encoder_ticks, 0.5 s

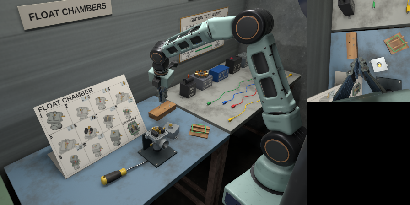R joints -3 23 14 96 -28 53 97, 586 55 157, 27 -22 -94, -90 -42 -16, 4. Torso joints 284. Base. Camera -198 622 719, 71 -47 -52, -56 -82 -3
2016,2314,2207,3137,1728,2646,3155,4,284,0,0,2048

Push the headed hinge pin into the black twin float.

2274,2302,2345,3151,2151,2731,2916,0,284,0,0,2048
